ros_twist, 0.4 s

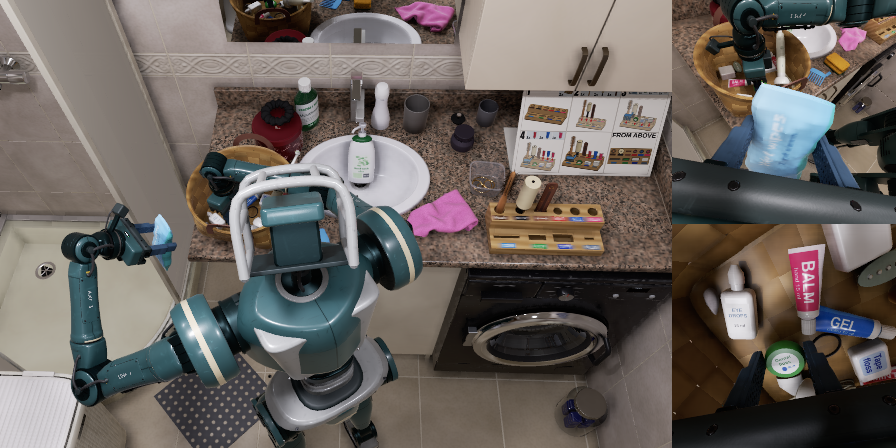R 512 -7 919, -13 -6 -99, 51 -86 -2, 44. L 397 200 1131, 14 -77 -62, -98 -18 0, 61. Base. Camera -460 182 2327, 48 -25 -84, -49 -87 -2

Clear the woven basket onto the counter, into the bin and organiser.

right_twist: {linear: {x: 0.000, y: -0.007, z: 0.193}, angular: {x: 0.00, y: -0.02, z: 0.00}}
right_gripper: {position: 0.040}
left_twist: {linear: {x: 0.000, y: 0.000, z: 0.000}, angular: {x: 0.00, y: 0.00, z: 0.00}}
left_gripper: {position: 0.059}
cmd_vel: {linear: {x: 0.000, y: 0.000}, angular: {z: 0.000}}
